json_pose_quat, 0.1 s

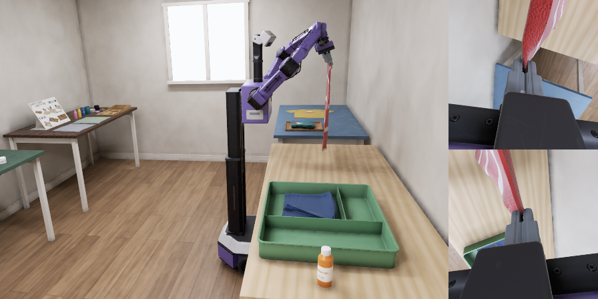R 494 -125 651, 34 0 -94, 94 0 34, 3. L 493 175 651, 34 0 -94, -94 0 -34, 5. Base. Camera 307 -2420 831, -19 93 -30, 98 19 -4
{"right": {"position": [0.494, -0.125, 0.651], "rotation": [0.123, 0.696, 0.697, 0.125], "gripper": 0.003}, "left": {"position": [0.493, 0.175, 0.651], "rotation": [0.122, -0.698, 0.695, -0.124], "gripper": 0.005}, "base": [0.000, 0.000, 0.000]}

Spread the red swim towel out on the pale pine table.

{"right": {"rotation": [0.123, 0.697, 0.696, 0.125], "gripper": 0.000}, "left": {"position": [0.493, 0.175, 0.652], "rotation": [0.123, -0.697, 0.695, -0.124], "gripper": 0.000}}
